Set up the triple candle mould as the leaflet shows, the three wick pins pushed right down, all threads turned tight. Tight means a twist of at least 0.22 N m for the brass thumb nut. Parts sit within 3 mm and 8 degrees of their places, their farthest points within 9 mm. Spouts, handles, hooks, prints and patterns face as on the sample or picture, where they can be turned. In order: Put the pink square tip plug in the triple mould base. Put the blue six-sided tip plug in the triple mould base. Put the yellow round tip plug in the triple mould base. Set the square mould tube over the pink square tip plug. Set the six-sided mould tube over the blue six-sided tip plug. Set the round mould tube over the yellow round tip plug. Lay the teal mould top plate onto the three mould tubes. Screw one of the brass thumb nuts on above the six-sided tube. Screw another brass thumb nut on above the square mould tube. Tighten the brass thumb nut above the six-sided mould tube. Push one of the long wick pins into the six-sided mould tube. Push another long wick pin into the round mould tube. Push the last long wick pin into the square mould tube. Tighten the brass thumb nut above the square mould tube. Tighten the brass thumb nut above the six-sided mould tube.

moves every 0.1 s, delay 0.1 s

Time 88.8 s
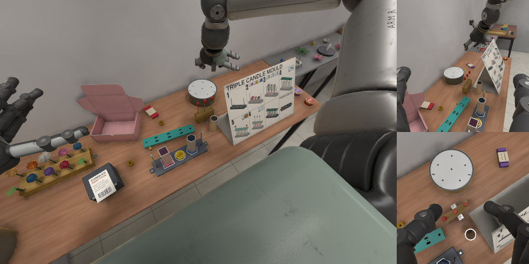C557 R511597400505581558600493500052t500464645i523603629m500534646r477603629e579517346 L427557303558507581581510442126t500576645i523399630m500426647r477399630e382601190 E470556

B500428501
B500427501
B500428501
B499428500
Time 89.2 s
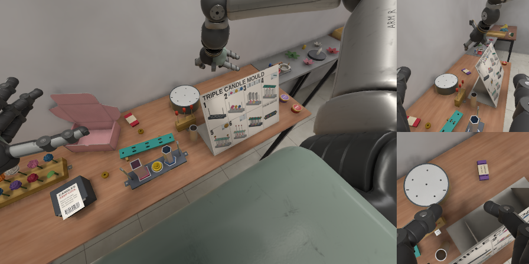C557 R511597400505581558600493500052t500464645i523603629m500534646r477603629e578517346 L427557303558507581581510442126t500576645i523399630m500426647r477399630e382601190 E470556

R500499499 B499430500
B500433501
B500435501
B500439500
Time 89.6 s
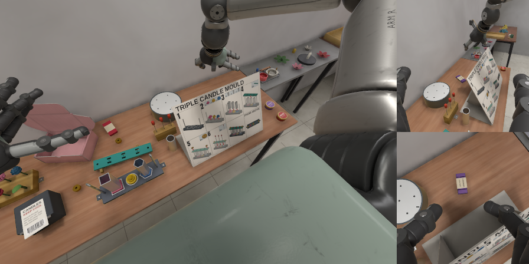C557 R511597400505581558600494500052t500464645i523603629m500534646r477603629e578517345 L427557303558507581581510442126t500576645i523399630m500426647r477399630e381601190 E470556

B499444500
B500449501
B500455501
B500461500
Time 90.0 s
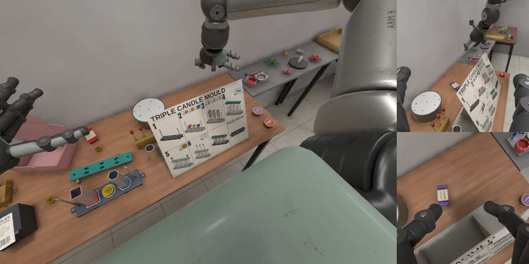C557 R511597399505581558600494500052t500464645i523603629m500534646r477603629e576517345 L427557303558508581581510442126t500576645i523399630m500426647r477399630e380601189 E470556

B499467500
B500474500
B500481500
B500489500
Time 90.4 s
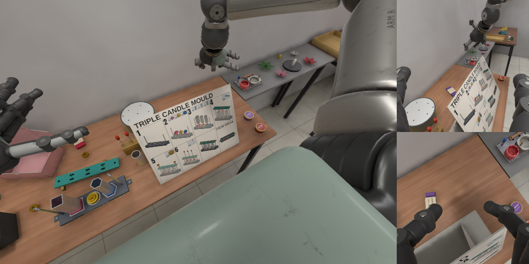C557 R510597399505581558600494500052t500464645i523603629m500534646r477603629e575517344 L427557303558508581581510442126t500576645i523399630m500426647r477399630e379601188 E470556

hold
hold
hold
hold
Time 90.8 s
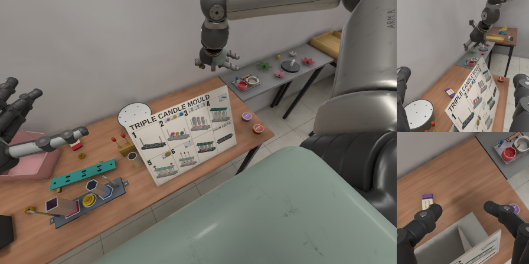C557 R511597400505581558600493500052t500464645i523603629m500534646r477603629e575517344 L427557303558507581581509442126t500576645i523399630m500426647r477399630e379601188 E470556

hold
hold
E509500
E532500
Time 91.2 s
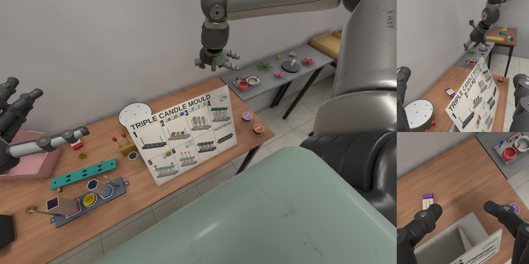C557 R511597400505581558600493500052t500464645i523603629m500534646r477603629e575517344 L427557303558507581581510442126t500576645i523399630m500426647r477399630e379601189 E470556

E565500
E598500
E624499
E638499
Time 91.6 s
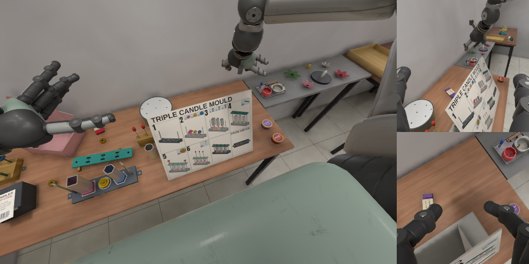C557 R557597389522581554596493472052t500464645i523603629m500534646r477603629e603517317 L450557320578507562561510421126t500576645i523399630m500426647r477399630e371601224 E487556

E638499
E624500
E598500
E563500
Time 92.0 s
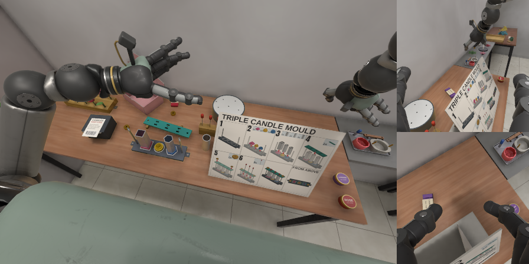C557 R631597332548581534565493425052t500464645i523603629m500534646r477603629e631517246 L503557331599507510509510401126t500576645i523399630m500426647r477399630e385601293 E519556

hold
hold
hold
hold
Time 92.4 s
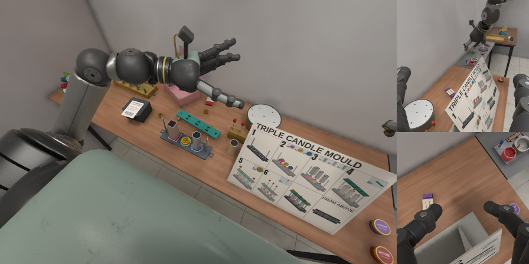C557 R645597309552581526553493415052t500464645i523603629m500534646r477603629e631517225 L519557329600507494493510401126t500576645i523399630m500426647r477399630e396601310 E529556

hold
hold
L501510501499499502500t500499500m500501500e528523500
L504522503499497505500t500496500m500505500e534528498
L507530504499496508500t500492500m500508500e517514497
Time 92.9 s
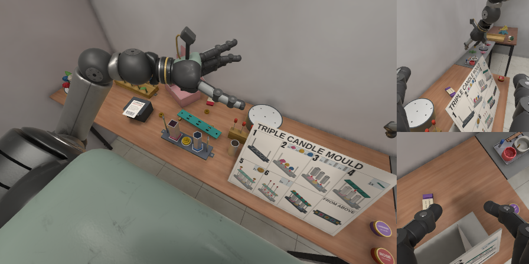C557 R645597309553581526552493415052t500464645i523603629m500534646r477603629e631517225 L520560330599509494494508401126t500575645i523399630m500427647r477399630e405608310 E529556

L508536504499496510500t500490500m500510500
L508542505499495510500t500489500m500510500
L509546506499494511500t500491500m500510500
L510548507498494512500t500493500m500511500
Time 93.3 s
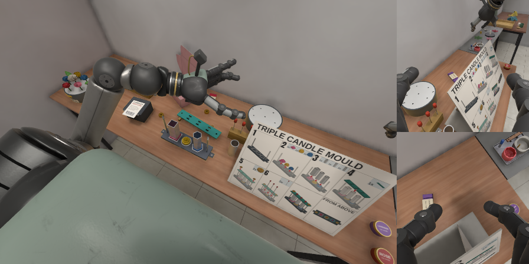C557 R645597308553581526552493415052t500464645i523603629m500534646r477603629e631517225 L524577332597523501499507400107t500564646i523399630m500439647r477399630e405610307 E529556

L510548507498494513500t500494500m500511500
L510549507498493513500t500494499m500511500
L510548507499493512500t500493499m500511500e513510498
L510548507499494512500t500493499m500511500e516511498
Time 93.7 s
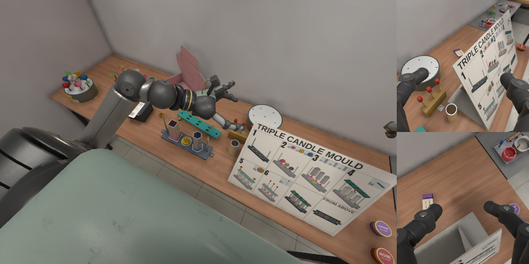C557 R645597308552581526552493415052t500464645i523603629m500534646r477603629e631517224 L528599336591541509508504400087t500556645i523399630m500452647r477399630e408613306 E529556

L510548507498494512500t500492500m500512500
L510548507498494512500t500491500m500505500
L511548507498494512500t500491500m500505500
L510547507499494512500t500491500m500504500
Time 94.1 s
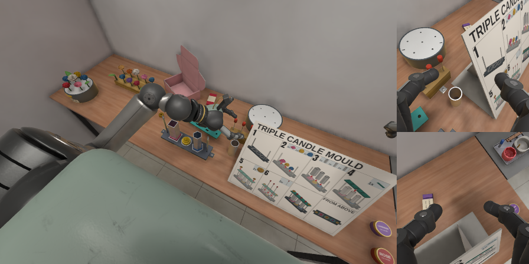C557 R645597308553581526552493415052t500464645i523603629m500534646r477603629e631517225 L533620339582556514515503401068t500548645i523399630m500462647r477399630e415617306 E529556

L510547507499494512500t500491500
L509542506499494511500t500495500m500502500
L508537505499495509500t500493499i500500499m500513497r500500499
L506530504499496507500t500499500i500499499m500500499r500499499
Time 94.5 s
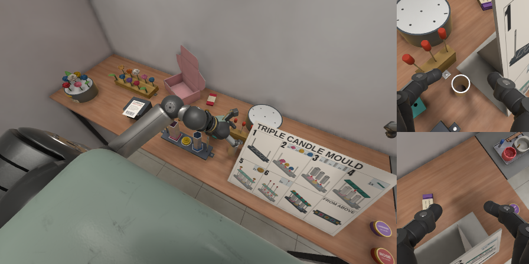C557 R645597308552581526552493415052t500464645i523603629m500534646r477603629e631517224 L537640342570569519523505403056t500540645i523399630m500466647r477399630e423620304 E529556

L504524503499497506500t500497500m500498500
L502513502500498504500t500498500
Li500496496r500496496
hold
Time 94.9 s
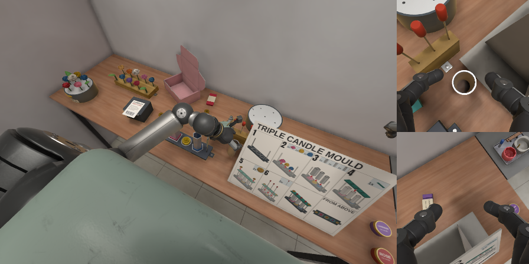C557 R645597308552581526552493415052t500464645i523603629m500534646r477603629e631517224 L539649344563574521526506404052t500537645i523400632m500467646r477400632e426621304 E529556

hold
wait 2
L498498500
hold
hold
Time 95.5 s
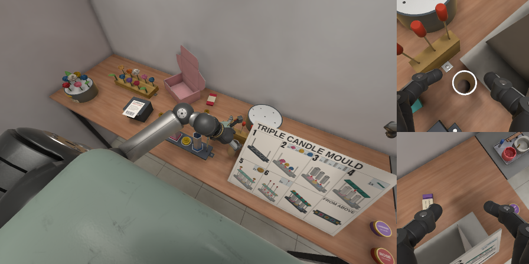C557 R645597308552581526552493415052t500464645i523603629m500534646r477603629e631517224 L539648344563574521526506404052t500536645i523400632m500466646r477400632e426621304 E529556

hold
L498506498
L498514497
L498518497500499499500
L499519497
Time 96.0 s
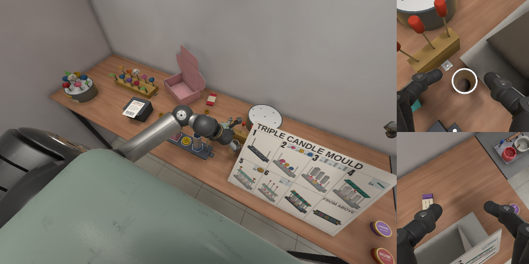C557 R645597308552581526552493415052t500464645i523603629m500534646r477603629e631517224 L538652343563574521526505404052t500536645i523400632m500466646r477400632e424622301 E529556

L499517498
L499513499
L499508500
L499502500500500500500
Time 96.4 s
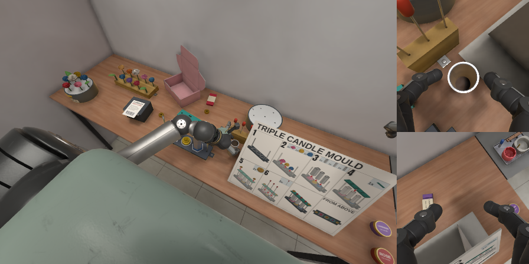C557 R645597308552581526552493415052t500464645i523603629m500534646r477603629e631517225 L538659343564574521527505404052t500536645i523400632m500466646r477400632e423623298 E529556

hold
hold
Lt500498500i500497498m500502500r500497498
Lt500495500m500505500
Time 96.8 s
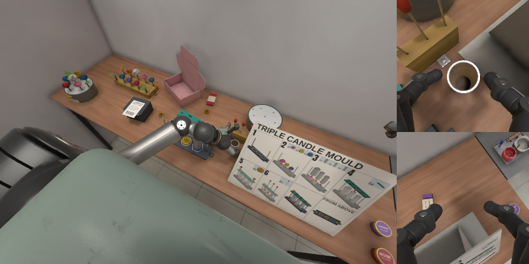C557 R645597308552581526552493415052t500464645i523603629m500534646r477603629e631517224 L538659343564574521526505404052t500536645i523400631m500466646r477400631e423623298 E529556

hold
Lt500495500m500505500
Lt500495500m500505500
Lt500495500m500505500
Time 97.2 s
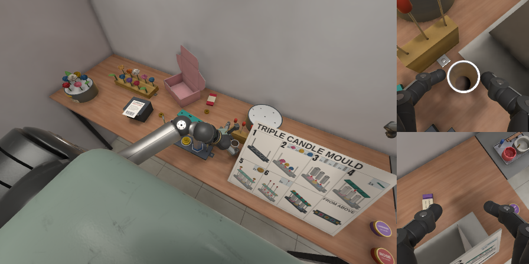C557 R645597308552581526552493415052t500464645i523603629m500534646r477603629e631517224 L538659343564574521527505404041t500531645i523398629m500472646r477398629e423623298 E529556

Lt500495500m500505500
Lt500495500m500505500
Lt500497499m500505499
Lt500491497i500505504m500514495r500505504
Lt500485495i500506505m500523491r500506505
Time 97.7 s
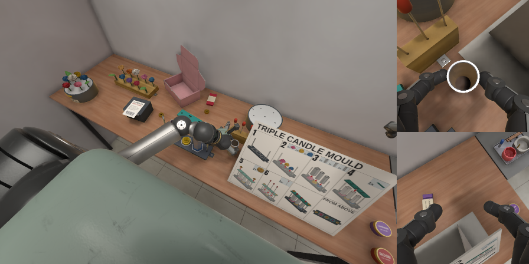C557 R645597308552581526552493415052t500464645i523603629m500534646r477603629e631517225 L538659343564574521526505404035t500528645i523398630m500475647r477398630e423623298 E529556

Lt500484495i500506505m500524491r500506505
Lt500484495i500506505r500506505
Li500506505r500506505
Li500507505r500507505
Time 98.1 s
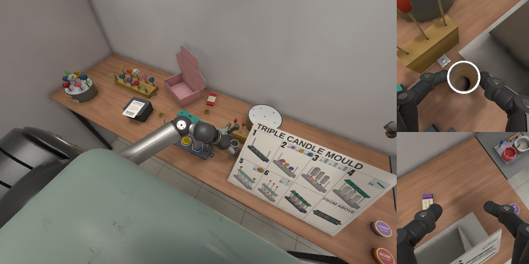C557 R645597308552581526552493415052t500464645i523603629m500534646r477603629e631517224 L538659343564574521527505404033t500527645i523406636m500476646r477406636e423623298 E529556

Li500507504r500507504
Li500506504r500506504
L499498499i500506504r500506504
L498490500i500507504r500507504
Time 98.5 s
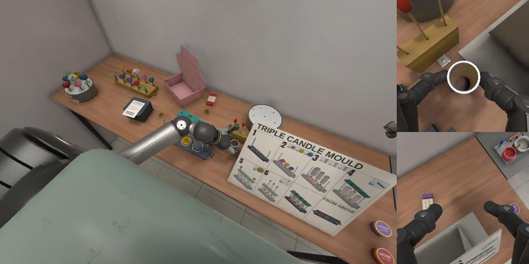C557 R645597308552581526552493415052t500464645i523603629m500534646r477603629e631517224 L538659343564574521526505404033t500527645i523413641m500476646r477413641e423623298 E529556

L494480503500501499500i500503502r500503502
L483474513501503498500
L472473522501506498500i500501500r500501500
L464471527502507498500i500500499r500500499
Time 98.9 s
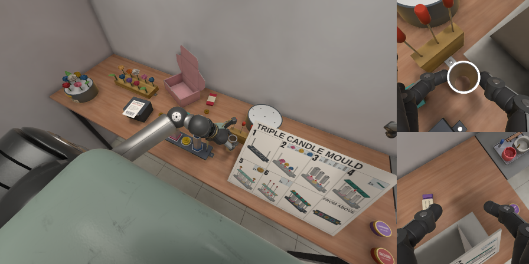C557 R645597308552581526552493415052t500464645i523603629m500534646r477603629e631517225 L532650348566573520522506403033t500527645i523416643m500476646r477416643e418619303 E529556

L461469526502507498500
L461467523501508498500i500503501r500503501
L461464519501508498500i500505502r500505502e469466522
L462463515501508499500e464458523
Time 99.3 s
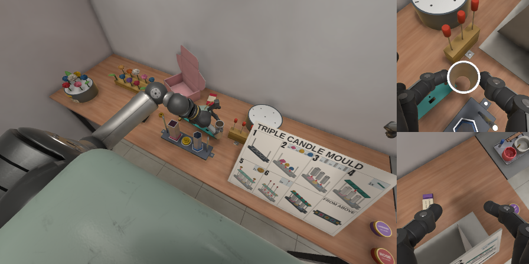C557 R645597308552581526552493415052t500464645i523603629m500534646r477603629e631517224 L516636358570570514512508401033t500527645i523419644m500476646r477419644e406608311 E529556

L461462512500508500500e462451521
L462461507499507501500e467452516
L462459503499507501500e468449511
L463458500499507502500e468444507
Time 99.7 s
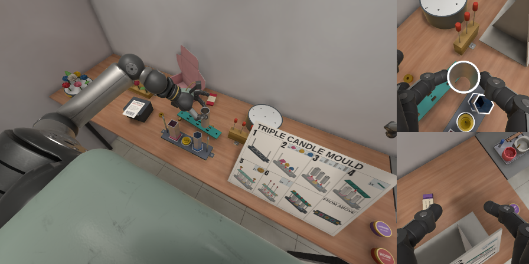C557 R645597308553581526552493415052t500464645i523603629m500534646r477603629e631517224 L499620362570571506501507400033t500527645i523422645m500476646r477422645e390586318 E529556

L462460497498507502500e470443502
L463471493498507503500e475455494
L465487490498507503500e481468490
L477515493498505502500e490489491
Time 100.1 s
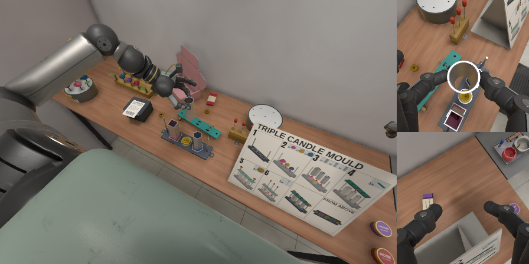C557 R645597308553581526552493415052t500464645i523603629m500534646r477603629e631517224 L483608360567574497490505401033t500527645i523422645m500476646r477422645e378566316 E529556

L489541496e498511492
L496554498
L498554499
L499552499
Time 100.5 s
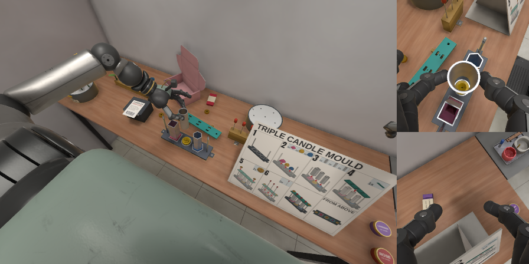C557 R645597308553581526552493415052t500464645i523603629m500534646r477603629e631517224 L480629359567574494488503401033t500527645i523422645m500476646r477422645e378573312 E529556

L500548499
L500536499
L500525498
L499513499
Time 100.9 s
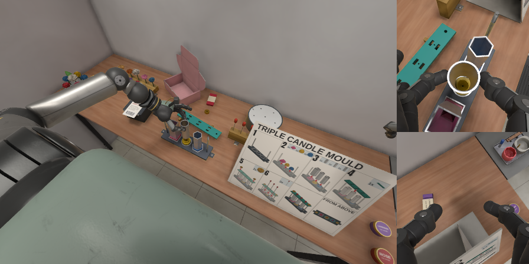C557 R645597308553581526552493415052t500464645i523603629m500534646r477603629e631517224 L480645359567574494488503401033t500527645i523422645m500476646r477422645e381581310 E529556

hold
hold
hold
hold
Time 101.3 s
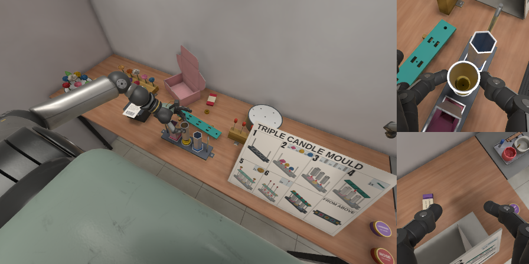C557 R645597308553581526552493415052t500464645i523603629m500534646r477603629e631517224 L480647359567574495489503401033t500527645i523422645m500476646r477422645e381582310 E529556

hold
L500498498
hold
L500499498
hold
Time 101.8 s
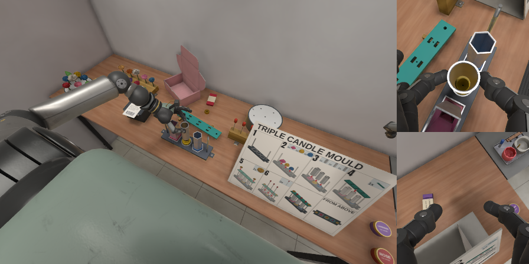C557 R645597308553581526552493415052t500464645i523603629m500534646r477603629e631517224 L480647359567574495489503401033t500527645i523422645m500476646r477422645e381581310 E529556

hold
L500506498t500480493m500528489
L500512497501500501500t500470488i500499500m500541479r500499500
L500512497t500468486m500544476
L499509498i500500501r500500501
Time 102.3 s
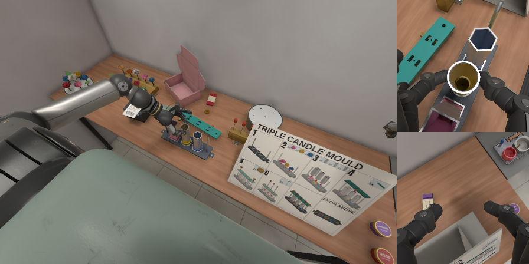C557 R645597308553581526552493415052t500464645i523603629m500534646r477603629e631517224 L481651359566575495489504401032t500526644i523421644m500477646r477421644e382583309 E529556

L499507499
L500507499
L500508499i500500499m500544475r500500499
L499510499
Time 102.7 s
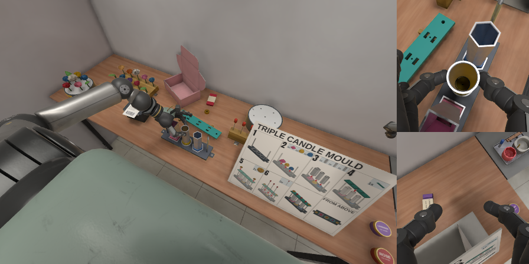C557 R645597309553581526552493415052t500464645i523603629m500534646r477603629e631517225 L481654359566575495488504401032t500526644i523422645m500476646r477422645e382585309 E529556

L499510499
L500509499i500501500r500501500
L499509499
L499509499
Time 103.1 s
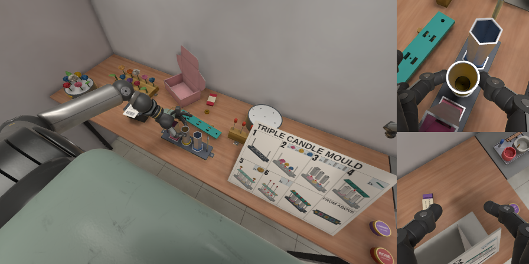C556 R645597309553581526552493415052t500464645i523603629m500534646r477603629e631517226 L481655360567574496488505401031t500526644i523422645m500476645r477422645e383586310 E529556

hold
hold
L499505499
L499501499
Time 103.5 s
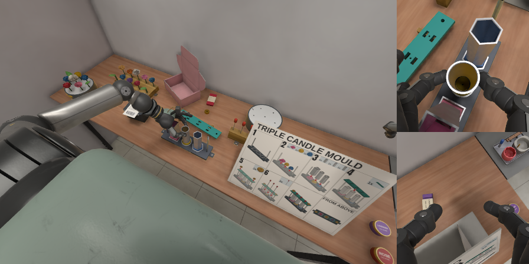C557 R645597309552581526552493415052t500464645i523603629m500534646r477603629e631518226 L481655359567575495488504401031t500526644i523422645m500476645r477422645e383586310 E529556

L499501499
hold
hold
Lt500476491m500536484
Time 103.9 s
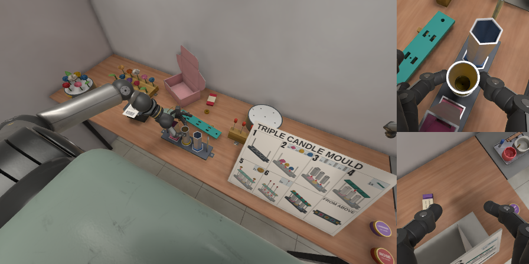C557 R645597309552581526552493415052t500464645i523603629m500534646r477603629e631517225 L480654359566575495488504401031t500526644i523422645m500476645r477422645e382585309 E529556

Lt500492498m500513497
Lt500501500m500501500
Lm500499500
hold
Lt500500499
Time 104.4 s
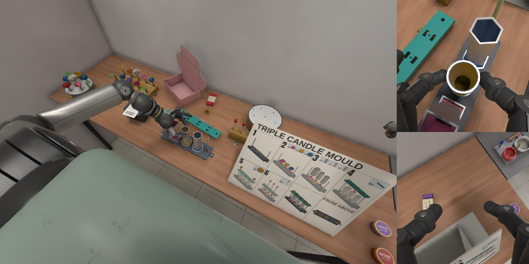C557 R645597309553581526552493415052t500464645i523603629m500534646r477603629e631517225 L480655359566575495488504401036t500528644i523422645m500474646r477422645e383585309 E529556

Lt500503500i500498499m500498500r500498499
Lt500507500i500491496m500493500r500491496
Lt500509501i500487493m500491500r500487493
Lt500506501i500483490m500494500r500483490
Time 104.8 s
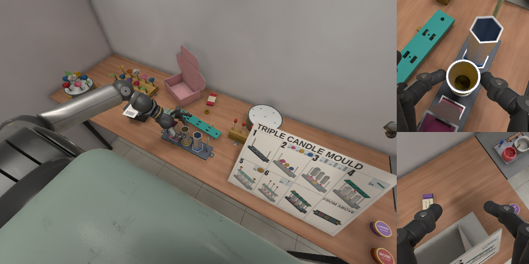C557 R645597308553581526552493415052t500464645i523603629m500534646r477603629e631517224 L480655359566575495488504401046t500533644i523415642m500469646r477415642e383585309 E529556

Li500484490r500484490
Li500488491r500488491
L500497498
L500489498i500496497r500496497
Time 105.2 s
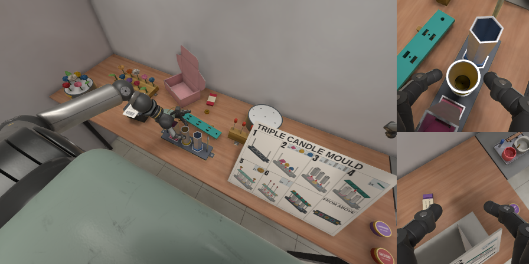C557 R645597308553581526552493415052t500464645i523603629m500534646r477603629e631517224 L480655358566575495489504401052t500536645i523400631m500466646r477400631e382585309 E529556

L500480499
L500477499
L500478498
L500486498
